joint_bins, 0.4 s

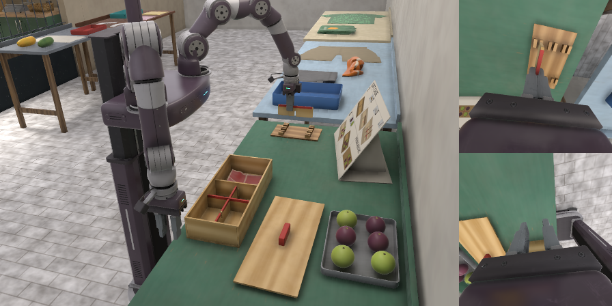R joints 56 43 24 99 1 13 -147, 267 -493 138, 1 -1 -100, -100 -1 -1, 30. L joints 39 42 35 75 0 28 -41, 391 459 144, 0 0 -100, 3 100 0, 4. Torso joints 848. Base. Camera 729 -1245 809, -31 83 -46, 94 33 -4

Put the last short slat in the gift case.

128 128 128 128 128 128 128 81 128 127 128 128 128 128 128 0 128 128 128 128
